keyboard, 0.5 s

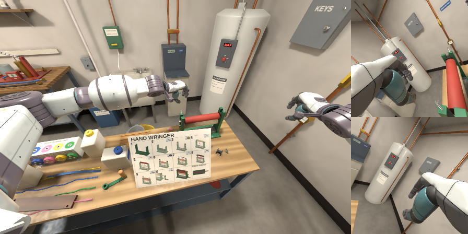R 556 372 428, 19 88 43, 36 -47 81, 23, tips 22 28 153, 22 89 155, 9 54 92. L 40 433 635, 24 91 34, -64 41 -65, 37, tips 21 -28 153, 34 -86 155, 9 -85 154. Base. Camera 727, 0 69 72, 100 0 0

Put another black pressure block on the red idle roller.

L> a119 f5 w5 k2 q11 j1 x8 thumb 0 -1 0 index 0 3 0 middle 0 2 0
